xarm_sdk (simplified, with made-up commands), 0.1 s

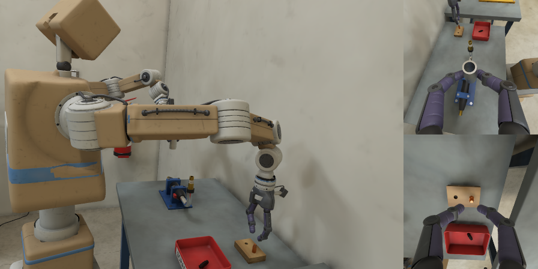R 483 -382 84, 0 0 -100, -22 -97 0, 24, tips 0 -21 146, 0 20 147. L 425 55 267, -4 -71 -71, -100 5 0, 19, tips 0 17 145, 0 -18 145. Base. Camera -128 -883 537, 58 79 -22, 81 -57 10
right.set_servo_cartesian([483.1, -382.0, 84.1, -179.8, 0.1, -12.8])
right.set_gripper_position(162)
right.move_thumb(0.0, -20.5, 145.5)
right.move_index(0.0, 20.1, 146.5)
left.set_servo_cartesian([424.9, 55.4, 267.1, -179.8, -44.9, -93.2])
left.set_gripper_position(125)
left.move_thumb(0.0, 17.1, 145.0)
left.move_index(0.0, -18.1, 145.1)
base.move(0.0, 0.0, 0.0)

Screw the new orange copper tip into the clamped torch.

right.set_servo_cartesian([482.9, -382.7, 80.5, -179.8, 0.1, -12.8])
right.set_gripper_position(167)
right.move_thumb(0.0, -21.5, 145.5)
right.move_index(0.0, 20.3, 146.5)
left.set_servo_cartesian([424.7, 55.4, 267.4, -179.8, -44.9, -93.2])
left.set_gripper_position(26)
left.move_thumb(0.0, -22.4, 119.7)
left.move_index(0.0, 37.0, 94.1)
